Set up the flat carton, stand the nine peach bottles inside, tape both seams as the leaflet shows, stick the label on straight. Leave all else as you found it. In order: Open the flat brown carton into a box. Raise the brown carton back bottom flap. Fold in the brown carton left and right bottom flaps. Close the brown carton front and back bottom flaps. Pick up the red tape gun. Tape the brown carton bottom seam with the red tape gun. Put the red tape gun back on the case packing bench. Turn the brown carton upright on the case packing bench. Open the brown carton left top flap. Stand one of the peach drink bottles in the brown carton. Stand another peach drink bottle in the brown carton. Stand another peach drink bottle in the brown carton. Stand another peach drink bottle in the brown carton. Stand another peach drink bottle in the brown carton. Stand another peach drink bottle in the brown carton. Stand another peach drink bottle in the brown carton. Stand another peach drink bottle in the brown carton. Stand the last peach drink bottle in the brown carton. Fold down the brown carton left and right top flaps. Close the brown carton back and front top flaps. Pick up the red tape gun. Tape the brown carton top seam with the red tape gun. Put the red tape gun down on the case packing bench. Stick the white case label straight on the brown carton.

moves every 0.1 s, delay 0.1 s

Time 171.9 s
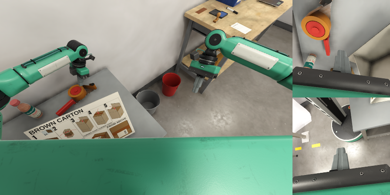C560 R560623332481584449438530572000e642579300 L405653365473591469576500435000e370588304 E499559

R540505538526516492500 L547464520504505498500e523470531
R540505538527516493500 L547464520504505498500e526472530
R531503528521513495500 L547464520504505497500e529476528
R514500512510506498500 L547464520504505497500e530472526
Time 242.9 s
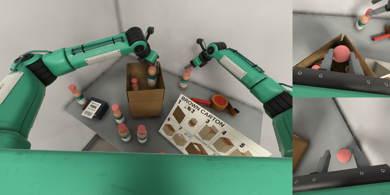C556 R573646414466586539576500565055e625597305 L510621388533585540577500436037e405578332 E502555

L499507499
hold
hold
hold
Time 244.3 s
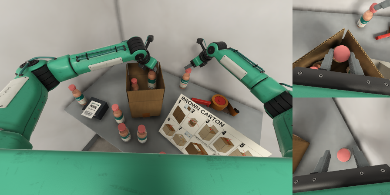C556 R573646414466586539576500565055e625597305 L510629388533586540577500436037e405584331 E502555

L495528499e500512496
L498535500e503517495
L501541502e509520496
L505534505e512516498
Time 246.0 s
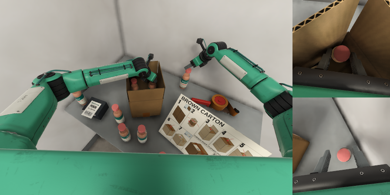C556 R573646414466586539576500565055e625597305 L511655392533586540577500436046e410596329 E502555

R502518497 L492460488
R499517498 L493451490e489477505
R499513498 L494448492e491473506
R500508499 L495452493e494476505
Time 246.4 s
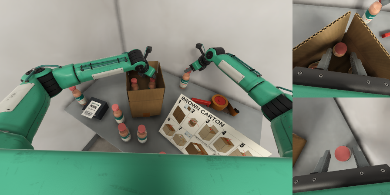C556 R574653413466586539576500565055e624600304 L509642389533586540577500436046e405589329 E502555

R499503499 L498470495
L499490498
R499499499
L499499499
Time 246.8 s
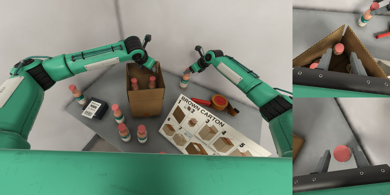C556 R574656413466586539576500565055e624601304 L507626387533586540577500436046e403582331 E502555

R499499499500500500460
R499498499500500500460
R499498498500500500460
R499498498500500500490
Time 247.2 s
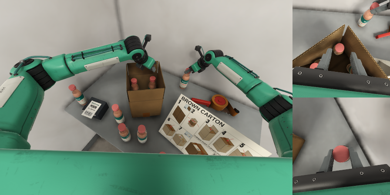C556 R574657413466586539576500565037e624601304 L507626387533586540577500436046e403582331 E502555

R500498499500500500490
R500498499500500500490
hold
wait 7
R499487498 L498477497500500500509
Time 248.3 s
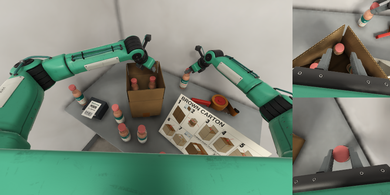C556 R574657413466586539576500565037e624601304 L507626387533586540577500436046e403582331 E502555

R499474498 L497455495
R499459499e506482506 L495451493
R499450498 L491460493
R498445498 L474478501e481488494
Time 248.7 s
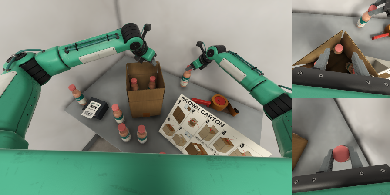C556 R574650413466586539576500565037e626597304 L507613386533586540577500436055e401576331 E502555

R495447498 L457496509e467496485
R491448496500499500500 L447505512e465502481
R487450494500496500500 L446505512e465502479
R485455492501491500500 L448505512501501500500
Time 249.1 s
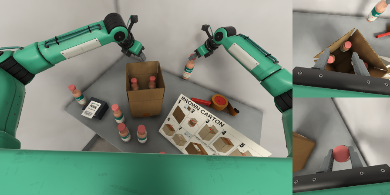C556 R572625412466586538576500566037e629588306 L490607388533586540577500436055e389573326 E502555

R483459490501485500500 L449504512
R482461489501482500500 L449505512
R482462490500482500500 L453504511
R482462490500482500500 L470502506
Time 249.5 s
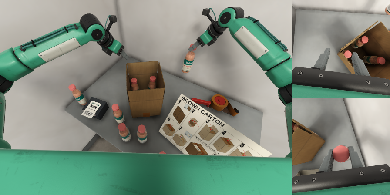C556 R565607409459586531561500579037e628581310 L468609394533585540577500436055e375573316 E502555

R481462489501482500500
R482462489501482501500 L500499499
R483462489500482501500
R482462488500482500500e483481515
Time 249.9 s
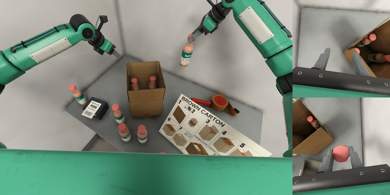C556 R557591404452586519537500593037e623575315 L460610396533585540577500436055e372574313 E502555

R480464488501482500500e483478515 L500499498
R476467486501482500500
R473471483501482500500
R470479480500482500500
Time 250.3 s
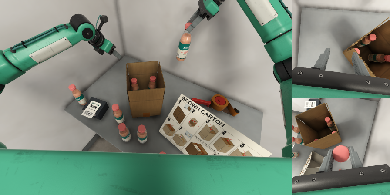C556 R548575399449586505509500600037e616566321 L460610396533586540577500436055e372574313 E502555

R467486479500482500500
R465491478500482500500
R465494477500482500500
R465496477500482501500
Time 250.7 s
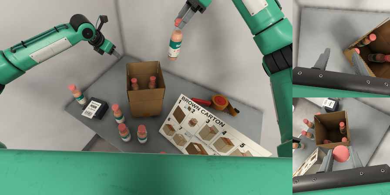C556 R534569391450586490482501598037e608563326 L460610396533586540577500436055e372574313 E502555

R465497477501483501500e478498509
R465498477501483500500e480490508
R466498477500482500500e478488508
R466497477500482500500e474489509
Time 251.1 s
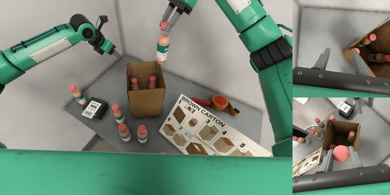C556 R518568381454586477456500590037e599561330 L460610396533586540577500436055e372573313 E502555

R465497477500482500500e474485508 Le502498502
R465497477500482500500e472486507
R466498478501483500500e472486506
R467506477501487500500e477493504
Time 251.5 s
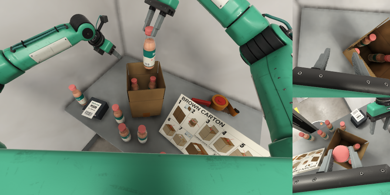C556 R503568372462586465433501574037e588556334 L460610396533585540577500436055e372573313 E502555

R470516478500493500500e482504503
R479530483500497500500e491516502
R489540488e499523500
R494543488e502525499
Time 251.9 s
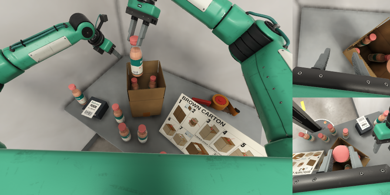C556 R490573364467586461423500564037e581556335 L460609396533585540577500436055e373572313 E502555

R495540488e502524498
R494540488e500524498
R493545489e499527497
R495548491e497528497
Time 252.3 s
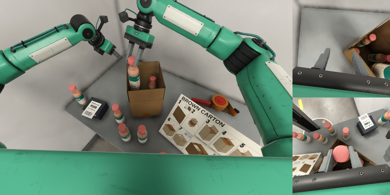C556 R486593360467586461423500564037e583568334 L460610396533585540577500436055e372573313 E502555

R497549493e497531495
R499550495e497533493
R500546497e497529493
R501528498e497517496
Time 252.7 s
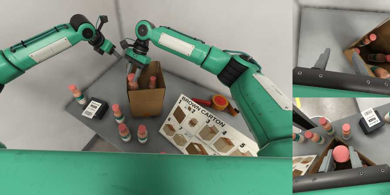C556 R484615356467586461423500564037e583582332 L460610396533585540577500436055e372573313 E502555

R501508498e498505499
Re498501500
hold
hold
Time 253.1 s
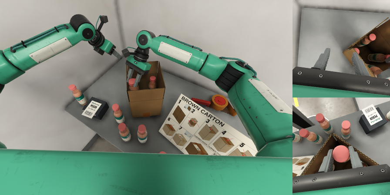C556 R483624357466586461423499564037e582585331 L460610396533585540577500436055e372573314 E502555

hold
L502499499
hold
hold
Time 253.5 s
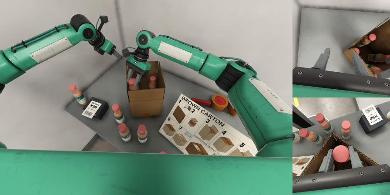C556 R484624357466586461423499564037e582585331 L461610396533585540577500436055e372573314 E502555

L501499500
hold
hold
R503518497
R506531496499500498500
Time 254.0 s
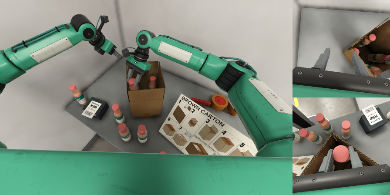C556 R484624357466586461423499564037e582585331 L461610397533585540577500436055e373573314 E502555

R507539495
R506529498500500499500
R504535495e498514495
R501541494e495517494
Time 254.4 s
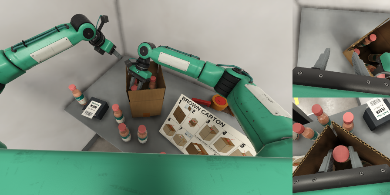C556 R485637355468586460423501564037e583592328 L461610396533586540577500436055e373573313 E502555

R497534492e493516495
R495522491
R496512493
R497507494
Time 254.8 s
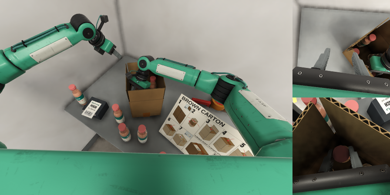C556 R485654353468586460423501564037e582598326 L461610396533586540577500436055e373573313 E502555

hold
hold
hold
R499506496500499500510
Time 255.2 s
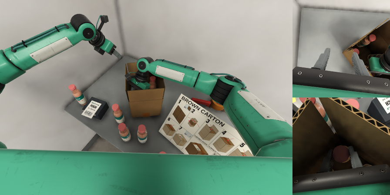C556 R484654352468586461424501564037e581599326 L461610396533585540577500436055e372573314 E502555

R499506496500499500509
hold
R499503496
R500496498
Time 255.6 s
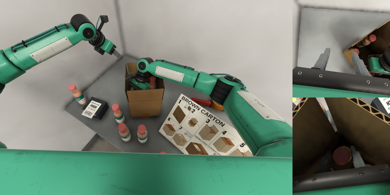C556 R484655352469586461423501564045e581599326 L461610396533586540577500436055e373573314 E502555

R504484503
R505478505
R504487502
hold
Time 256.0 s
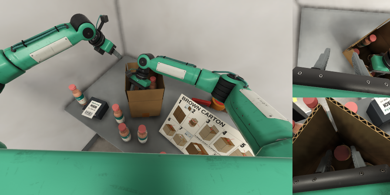C556 R485650354469586461423501564046e582597327 L461610396533585540577500436055e373573314 E502555

hold
R501499500
hold
L501499498
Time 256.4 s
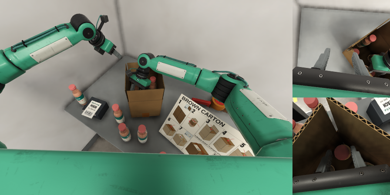C556 R485650354469586460423501564046e582597327 L461610396533585540577500436055e373573314 E502555

R503499499
R503500499
hold
hold
hold
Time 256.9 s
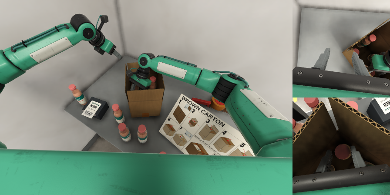C556 R486650354469586460423501564046e583597327 L461610396533585540577500436055e373573314 E502555

R503477502500500500509 L477511492494487500500
R505454505e504477508 L452523486489475500500
R505446505e505472509 L442527483488472500500
R504447503e502475508 L442526483489471500500
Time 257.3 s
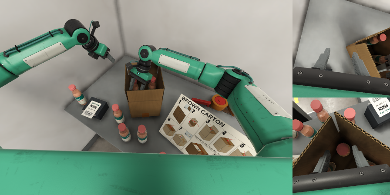C556 R487637356469586461423501564055e584592328 L447617393524590538590494457055e368574309 E502555

R503447503e500476507 L444527484490470501500
R504448503e498476507 L444527485491470501500
R505453504e498477506 L444527484493470502500
R507461501e501480504 L444525483494470502500
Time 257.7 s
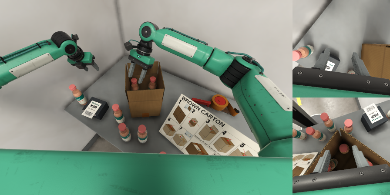C556 R488615358469587461423501564055e585581332 L421629386507595531600492502055e359575298 E502555

R517478485506497498500 L444525483495469502500
R530496468512494496500 L444526484496469503500
R536502460513493495500 L444525484498470504500
R536503459513493494500 L448523484499472504500
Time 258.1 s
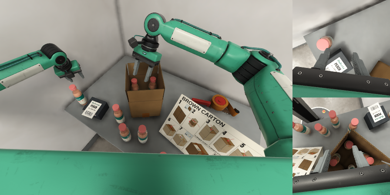C556 R498608349474592469420497559055e594575331 L396641379490597524588497548055e354575288 E502555

R535503460514493493500 L468514489499482503500e497499495
R534504460513492493500e529489489 L489504496
R535510461512492492500
R533517464512492492500
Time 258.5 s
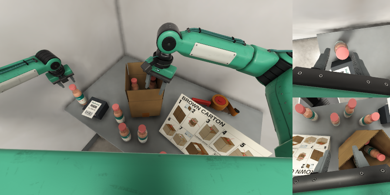C556 R512609332487598487413495549055e609571326 L384646376482596520575500566055e351575284 E502555

R525530474512492492500
R516543485512492491500
R508550495512493491500
R504548500511493491500
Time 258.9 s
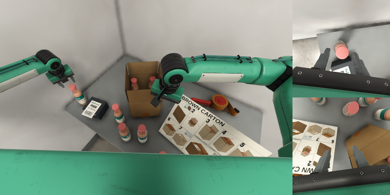C556 R521625323500600505407498538055e614574322 L384646376482596521576500565055e351575284 E502555

R502528500
R502508499502498498500
hold
hold
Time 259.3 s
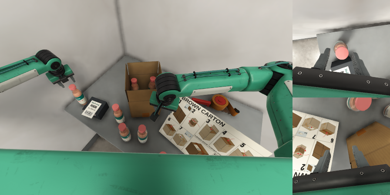C556 R522635324506599513405502533055e611579323 L384646376482596520576500565055e351575284 E502555

hold
hold
R500500499
R500500499
hold
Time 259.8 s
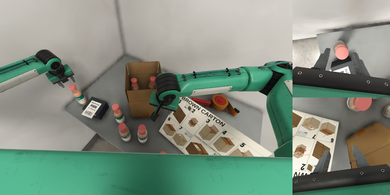C556 R522635324507599513405502532055e611579323 L384646376482596521576500565055e351575284 E502555

hold
L503507498
L505516497
L504519497
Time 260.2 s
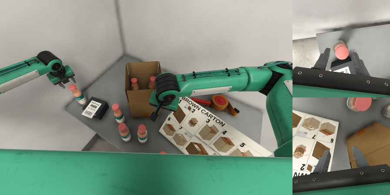C556 R522635324507599513405502532055e611579323 L385649376482596520576500565055e351575284 E502555

L502517499
L501512499
L501507499
L501503498
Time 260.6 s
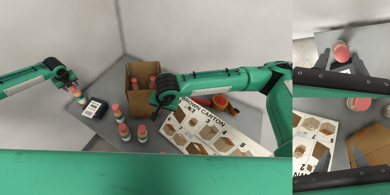C556 R522635324507599513405502532055e611579323 L385656375482596521576500565055e352578285 E502555

hold
hold
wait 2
L500499499501500500460
L501499499501500500460
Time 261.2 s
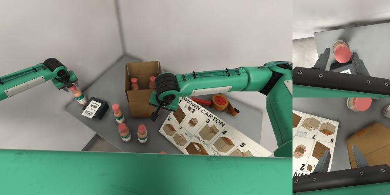C556 R522635324507599513405502532055e611579323 L385656375482596521576500565055e352579285 E502555

L501499499500500500460
L501498499500500500490
L501498499500500500490
L501498499500500500490
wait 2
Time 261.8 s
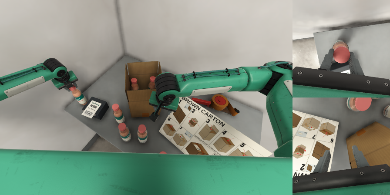C556 R522635324507599513405502532055e611579323 L385656375482596521576500565037e352579285 E502555

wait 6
R484507490500501501500 L501487498
R467514480 L501474498
R461516476 L500460499
R462516477 L501450499e497483500
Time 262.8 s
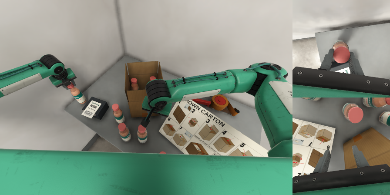C556 R514638320506599513406501533055e603583325 L385651375482596521576500565037e351577284 E502555

R462516476 L505446499
R465515478 L508446499
R479509486 L514449498
R494502495 L521451499501501501500
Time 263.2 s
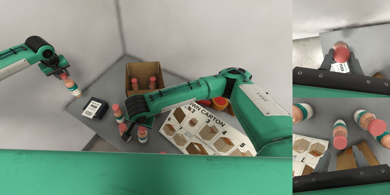C556 R498646310506599513406502533055e584591329 L387630375482596521576500565037e350571283 E502555

L530454499501504501500
L536457499500507500500
L537461499500508500500e509491519
L536461499501508500500
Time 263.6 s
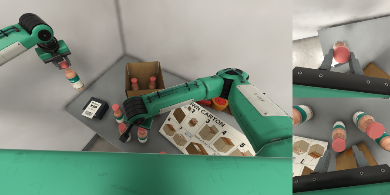C556 R496647309506599513406501533055e581592329 L400609375483596522580501560037e352567289 E502555

L536461499501508500500
L537461499500508500500
L537461499500508500500
L537462499501508500500
